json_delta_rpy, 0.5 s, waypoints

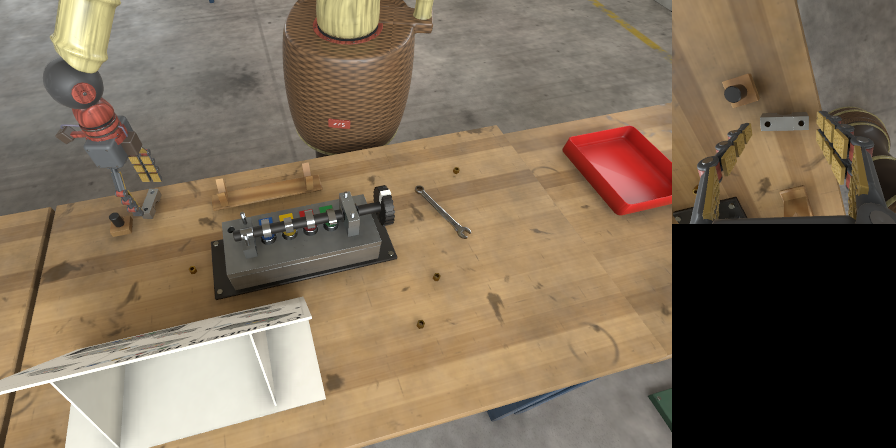R 538 -398 52, 0 0 -100, -99 -13 0, 88. Base. Camera 1027 107 705, -57 -8 -82, -14 99 -1

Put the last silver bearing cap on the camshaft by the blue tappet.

{"arm": {"position": {"x": 0.0, "y": 0.0, "z": -24.0}, "rotation": {"roll": 0.0, "pitch": 0.0, "yaw": -0.2}}}
